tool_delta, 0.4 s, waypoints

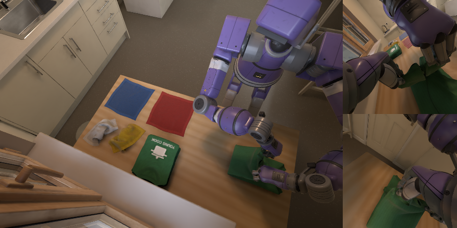R 365 843 213, -8 100 4, 89 9 -44, 0, tips 14 45 122, 21 57 125, 3 55 125, -12 52 122. L 317 842 101, -15 99 6, 91 17 -39, 0, tips 16 -35 124, 22 -50 126, 5 -51 126, -13 -47 122. Base. Camera 1816, -7 90 44, 100 8 0

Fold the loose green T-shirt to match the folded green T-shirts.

R503563519501500502500t507537475i498475488m501488494r500499500 L497565514504500500499t506456474i496528484m500516491r500500500 B500500500
